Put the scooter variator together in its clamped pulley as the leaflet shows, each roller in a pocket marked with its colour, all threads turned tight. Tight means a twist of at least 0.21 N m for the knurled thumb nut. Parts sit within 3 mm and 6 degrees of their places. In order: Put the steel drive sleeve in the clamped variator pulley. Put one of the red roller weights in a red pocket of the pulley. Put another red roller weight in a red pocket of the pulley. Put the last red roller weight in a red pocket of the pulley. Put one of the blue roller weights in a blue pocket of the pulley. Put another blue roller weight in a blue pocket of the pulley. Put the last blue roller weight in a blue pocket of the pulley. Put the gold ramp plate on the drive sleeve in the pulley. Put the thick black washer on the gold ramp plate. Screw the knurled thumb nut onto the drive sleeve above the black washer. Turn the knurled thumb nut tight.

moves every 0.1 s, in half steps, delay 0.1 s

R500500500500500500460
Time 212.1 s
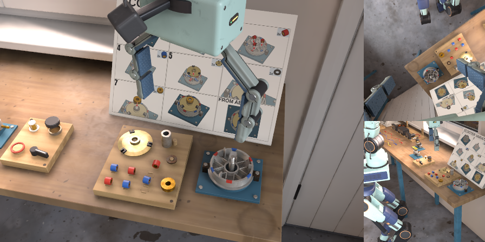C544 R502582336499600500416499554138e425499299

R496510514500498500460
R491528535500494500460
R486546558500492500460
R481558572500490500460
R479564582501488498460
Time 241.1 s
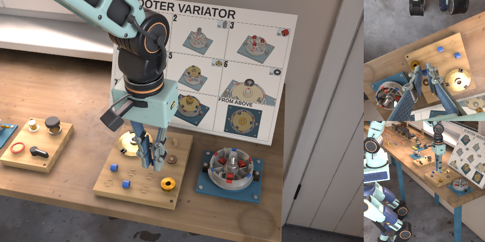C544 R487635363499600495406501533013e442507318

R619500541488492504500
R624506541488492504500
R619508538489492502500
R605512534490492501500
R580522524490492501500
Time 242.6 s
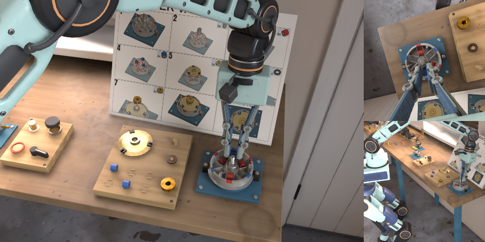C544 R526644375495597477402500521013e471537339

R499512497
hold
hold
hold
R500500500500500500510
R500500500500500500504
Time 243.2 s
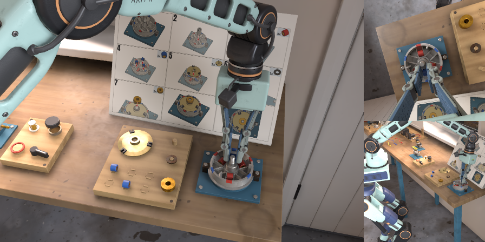C544 R526646374495597477402500521013e471538339

hold
hold
hold
hold
R498472506502500501504
R489448509503500499500
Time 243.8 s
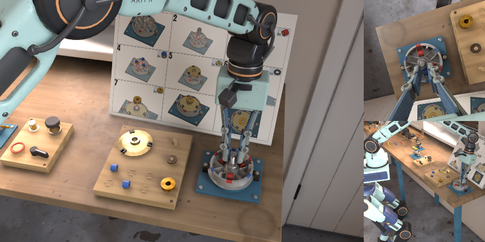C544 R526646375495597477402500521017e471538339

R457452500504500498500
R420470490506500499500
R400486481508500498500
R394498475510500499500
R392506474510500499500
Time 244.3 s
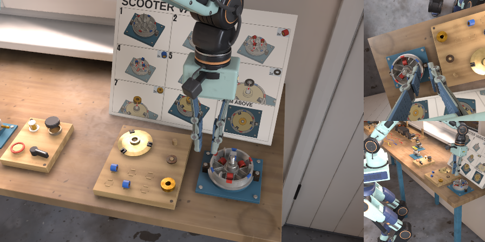C544 R509637372497598483402501521021e460523333

R390506475510500499500
R390504475510500499500
R395506474510500499500
R406510476510500499500
R421514481510500499500
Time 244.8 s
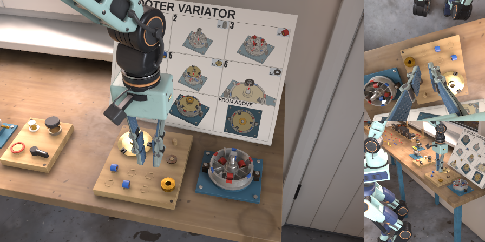C544 R478639365499600494402501521021e441507321

R450522488507500500500
R476526493506500502500
R491518496
R498506499502500501500
hold
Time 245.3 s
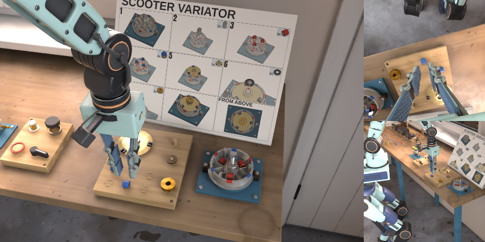C544 R470644363500600499402500521021e439506319

R500500500
R500502500
R500514500
R500524500
R500526500
R499522502
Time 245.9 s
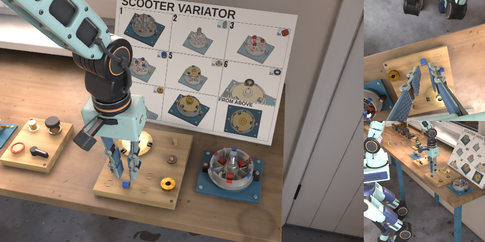C544 R470647363500600499402500521021e440507321

R500512500
hold
R500500500
hold
R500500500500498500488
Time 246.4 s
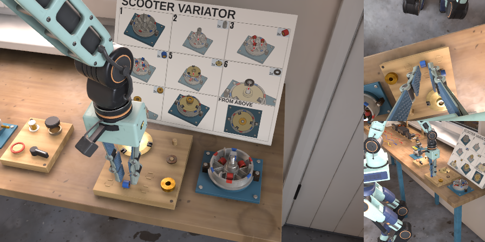C544 R470650363500600499402500521021e442508322

hold
R500500500500500500500
hold
R500494500
R500470500500494500496
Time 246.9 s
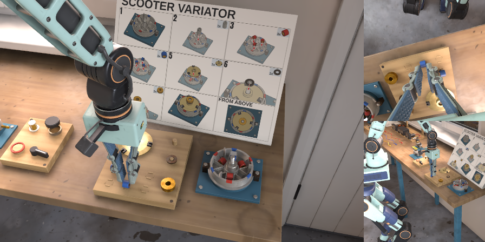C544 R470650363500600499402500521013e442508322

R507442500502486501504
R536430500504476505500
R569434500506466506500
R599460503506460506500
R618486504508454506500
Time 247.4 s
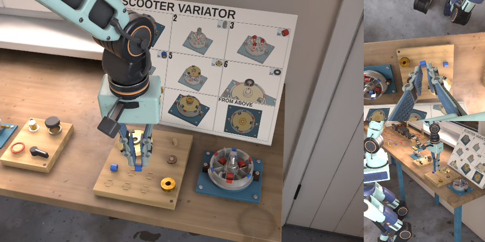C544 R480634363496600503400496500013e440505314

R628502503511452505500
R626502502512452503500
R623502502512450501500
R618504504512452501500
R610508504513454502500
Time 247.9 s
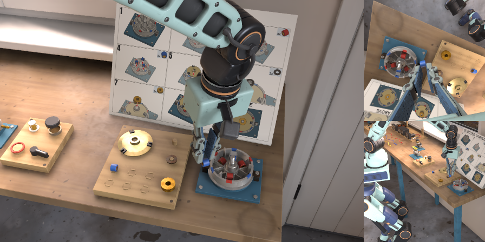C544 R513634364489599508411494455013e462515313

R593514504514456500500
R557526504513462499500
R523534505511468498500
R504524505507482497500
hold
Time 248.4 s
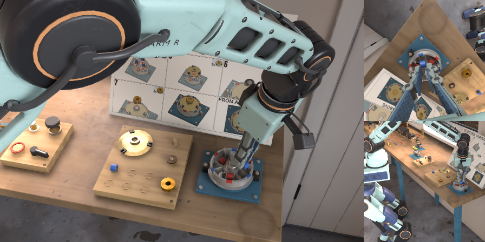C544 R530640366483598514432499426013e479530310

R500498500500500500500
hold
hold
R496516502
R495528504
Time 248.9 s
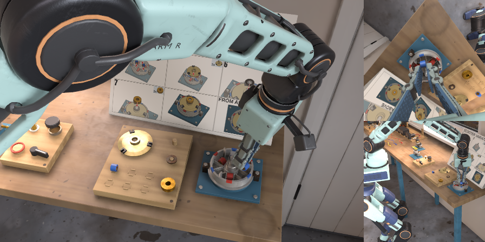C544 R530641366483598514433499426013e480531310

R497530505
R498522503
R497512501
hold
hold
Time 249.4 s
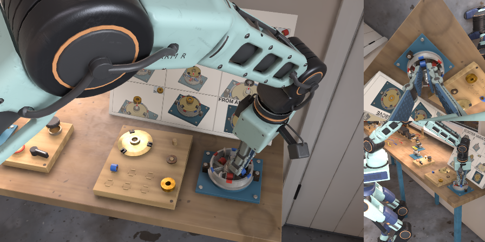C544 R529646367483598514433499426013e481533311

R500500500500500500510
R500500500500500500504
hold
hold
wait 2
R498470496497504501504
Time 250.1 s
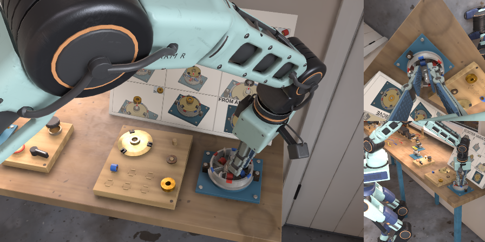C544 R529646367483598514433499426017e481533311

R489444495497508501500
R448450502494520498500
R405476509490532501500
R381494517488540499500
R376500516487546498500
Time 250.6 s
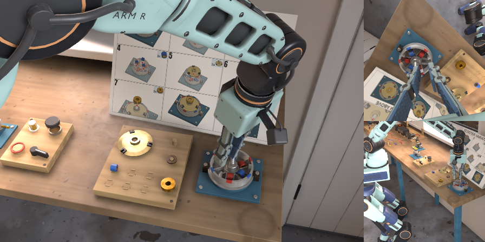C544 R518637367486598512423496437021e471522311

R376504516487548498500
R375506518487550498500
R374506517488550497500
R377504515489550495500
R387508514491548496500
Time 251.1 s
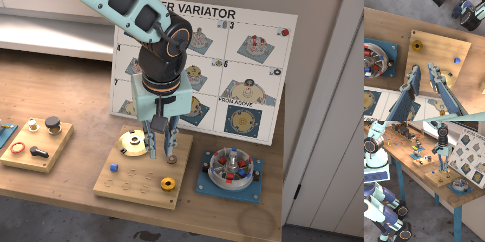C544 R485639371493600506403495478021e448509318

R402514514492546497500
R434522509492540497500
R466528504495534497500
R486520503497520498500
hold
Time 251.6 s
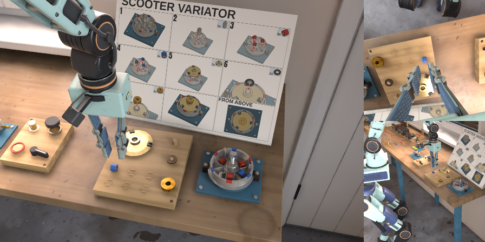C544 R463644374500600500402500520021e436507325

R500500500
hold
R500502500
R500512500
R500524500502502501500
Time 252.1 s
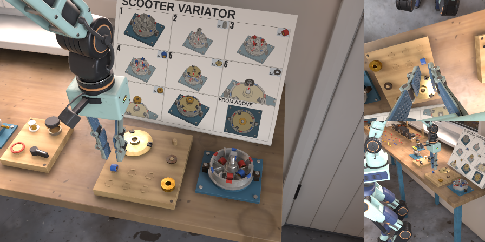C544 R463645374500600499402500520021e436507326

R500528500
R501522498
R502510501
hold
R500500500
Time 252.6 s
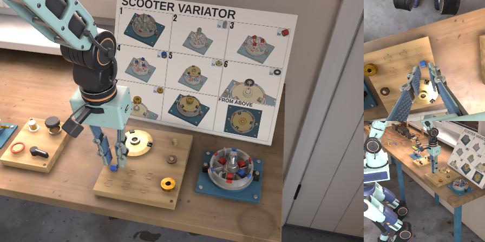C544 R463650374500600500402500521021e438509328

hold
R500500500500500500488
hold
hold
hold
R500496500
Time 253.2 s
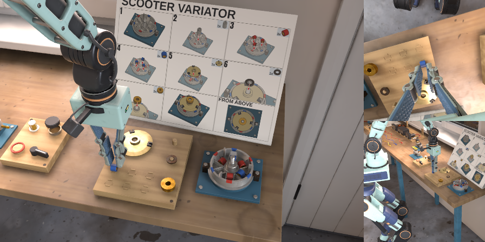C544 R463650374500600500402500521013e438509328

R500470500498506499500
R506442499499514497496
R531428497502524494504
R563436492503534492500
R591462489504540493500
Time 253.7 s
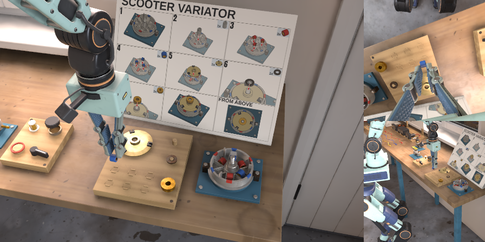C544 R465639374502600500405502531013e433505322

R609486488506546492500
R616500488507548490500
R617502486507550490500
R618502485509550489500
R614502487509548489500
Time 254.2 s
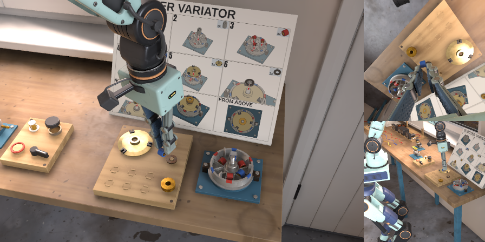C544 R497634370511599503430505572013e442508324

R601508488511546491500
R585516491511544491500
R557526494510538492500
R527530499509532494500
R509522501505518496500
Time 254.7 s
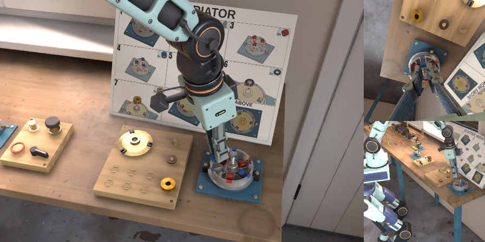C544 R518638368518598506461502592013e448513328

R502508501502506497500
hold
hold
R502514501
R505528503499500502500
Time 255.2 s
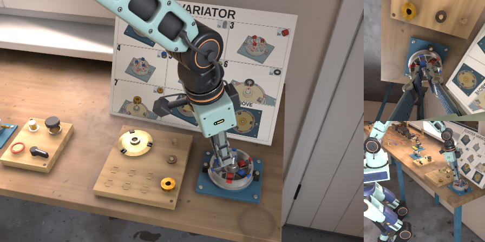C544 R519640368522597506470500595013e449514329

R508530503
R506522502
R503510499
R500504500
hold
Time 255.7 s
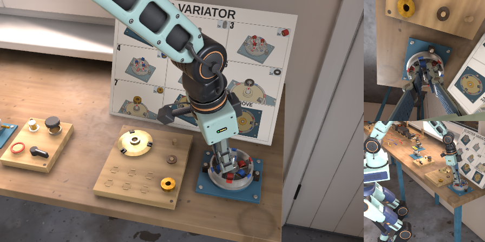C544 R521646368521598506470501595013e452517332

hold
R500500500500500500510
R500500500500500500504
hold
hold
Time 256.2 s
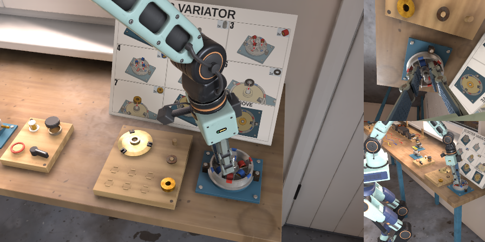C544 R521646369521598506470501595021e452517332

hold
hold
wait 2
R490472501499496502505e488484482
R473446504497492501500e472472474
R440450518495482504500
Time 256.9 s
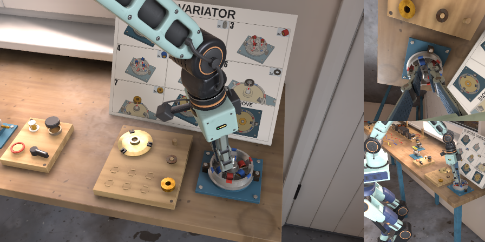C544 R519643369520598506468501595020e451516331

R410472539493472507500
R396492549489464509500
R392502551489460509500
R389508551489458512500
R390508550491456513500
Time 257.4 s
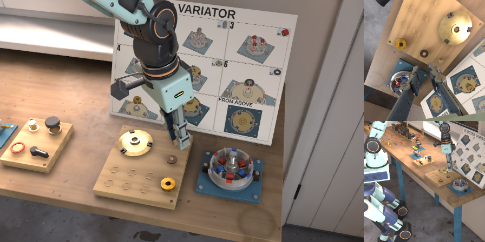C544 R494638379512599503441505580022e441511329

R401508547494458513500
R416514540494460513500
R443522527495464511500
R470528516498470511500
R488520507500482507500
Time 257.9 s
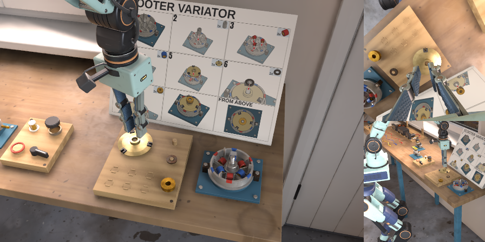C544 R472642389502600499415502553022e439512333

R497508501
hold
hold
R500514500500502500512
R500528500
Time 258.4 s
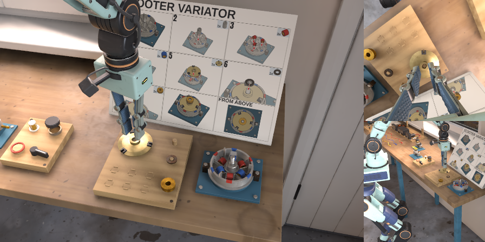C544 R472644390500600499413500549023e441514335

R500530500
R501522498
R500512500
hold
hold
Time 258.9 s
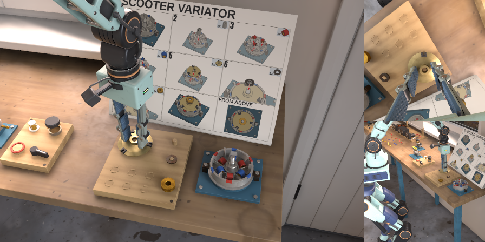C544 R472649390500600499413500549034e443516338

hold
R500500500500500500481
hold
hold
hold
hold
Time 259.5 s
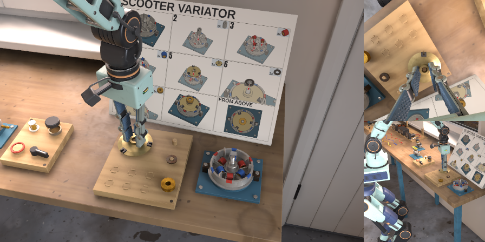C544 R472649390500600499413500549023e443516338

hold
R501484498
R501458498
R516438494
R543432485
R573446474
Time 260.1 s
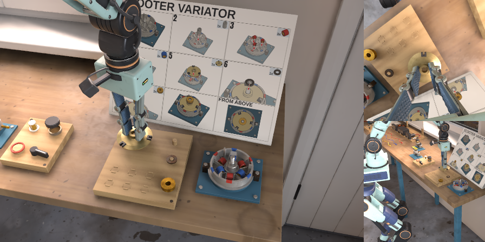C544 R473642389500600500413500549023e441513333

R594474464
R605494461498500499500
R609500459
R607500458
R604500459
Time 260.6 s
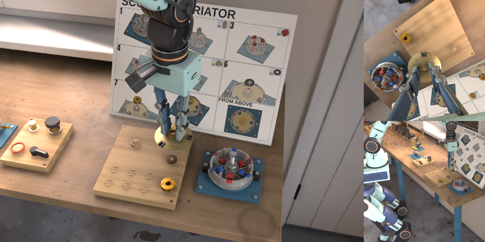C544 R497634380499600499413500549023e449514328

R598500461
R589502468
R568508473
R545514482
R525512491
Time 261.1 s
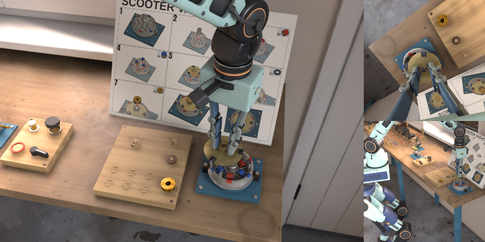C544 R522635371499600499413500549023e462521327

hold
hold
hold
hold
R500510500
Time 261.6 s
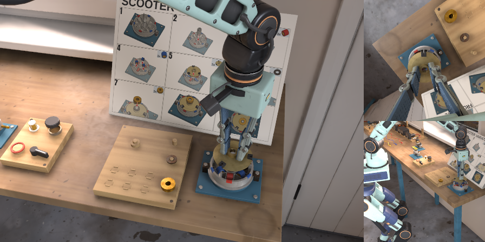C544 R525637370500600499413500549023e464522327

R500522500
R502528501
R500528500
R500524500
R500518500
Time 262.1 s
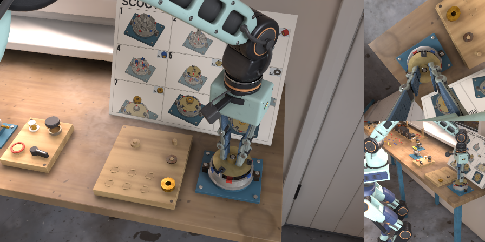C544 R525642370500600499413500549023e466525328

R498510499
hold
R500500500
hold
R500500500500500500510
R500500500500500500508
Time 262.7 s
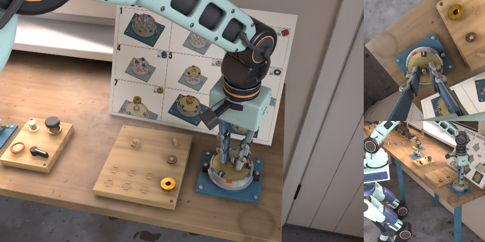C544 R525645370500600499413500549023e466526329

hold
R500500500
hold
hold
R496474502
R486450503
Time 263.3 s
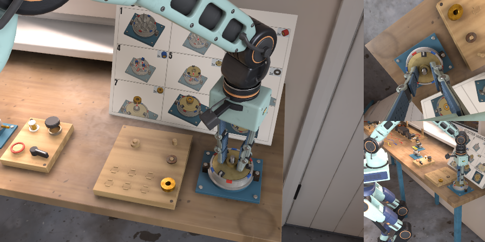C544 R525645370500600499413500549031e466526329

R453456510500500500503
R420478516
R401498523
R396510522
R409520519
